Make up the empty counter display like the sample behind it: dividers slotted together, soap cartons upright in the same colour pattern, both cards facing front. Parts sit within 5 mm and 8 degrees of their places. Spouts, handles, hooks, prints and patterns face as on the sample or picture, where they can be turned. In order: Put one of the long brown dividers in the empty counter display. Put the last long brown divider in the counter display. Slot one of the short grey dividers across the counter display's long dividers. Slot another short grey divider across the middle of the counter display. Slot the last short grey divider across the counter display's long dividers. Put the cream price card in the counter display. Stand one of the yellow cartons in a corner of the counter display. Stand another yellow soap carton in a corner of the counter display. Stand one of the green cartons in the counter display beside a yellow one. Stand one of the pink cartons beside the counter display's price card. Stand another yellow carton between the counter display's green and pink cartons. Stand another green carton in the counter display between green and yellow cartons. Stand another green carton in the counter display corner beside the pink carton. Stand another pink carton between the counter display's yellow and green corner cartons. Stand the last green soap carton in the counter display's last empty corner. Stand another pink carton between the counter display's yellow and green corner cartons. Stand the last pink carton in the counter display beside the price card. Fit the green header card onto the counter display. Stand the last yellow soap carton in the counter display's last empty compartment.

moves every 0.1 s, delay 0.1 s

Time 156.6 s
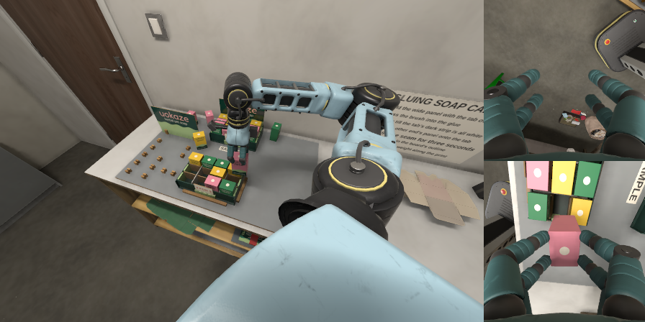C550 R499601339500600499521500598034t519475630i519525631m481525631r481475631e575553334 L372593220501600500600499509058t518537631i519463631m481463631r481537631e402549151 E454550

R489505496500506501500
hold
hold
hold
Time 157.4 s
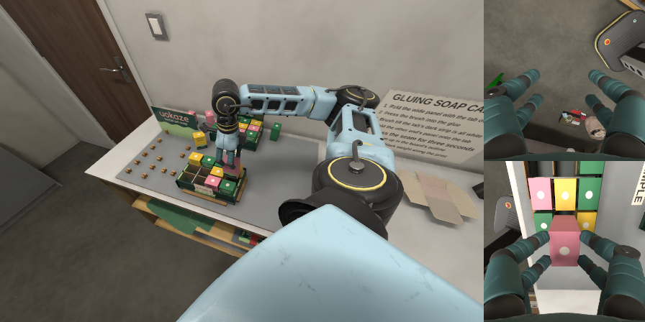C550 R493603338499600500531501595034t519475630i519525631m481525631r481475631e570555337 L372593220501600500600499509058t518537631i519463631m481463631r481537631e402549151 E454550

R505520503496499508500
R506521503495500509500
R507519503495500509500
R506514502496500506500
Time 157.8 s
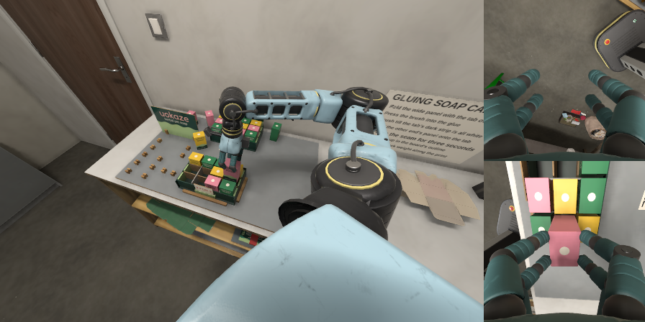C550 R494610339493600496530506595034t519475630i519525631m481525631r481475631e574555334 L372593220501600500600499509058t518537631i519463631m481463631r481537631e402549151 E454550

R504509501
R504505501
R505503502
R502505500502500498500
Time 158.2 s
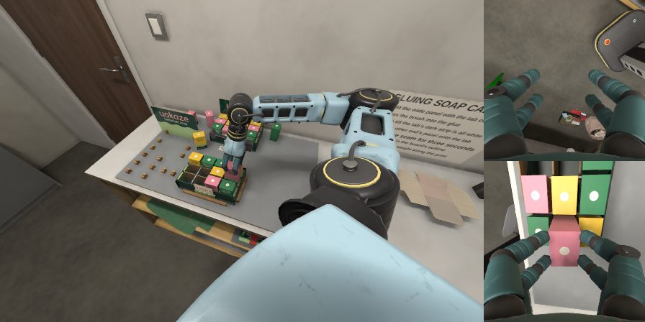C550 R495614339488599493529511595034t519475630i519525631m481525631r481475631e578554332 L372593220501600500600499509058t518537631i519463631m481463631r481537631e402549151 E454550

R498508497504500495500
R493512495505500492500
R492516494506500491500
R493519495505500492500
